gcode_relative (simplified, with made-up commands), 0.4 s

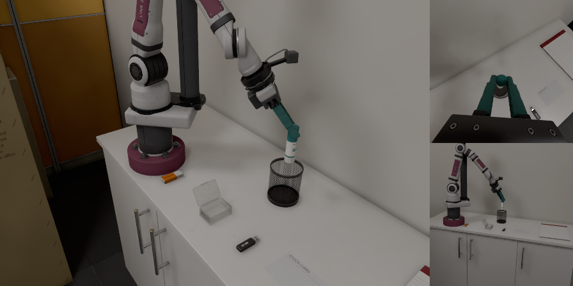R 117 379 200, -7 57 -82, 99 12 0, 23. Camera 841 306 588, -85 -13 -52, -15 99 0

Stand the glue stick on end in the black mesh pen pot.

G91 G1 X1.6 Y-0.4 Z-35.0 A0.0 B0.0 C0.0 S17.7
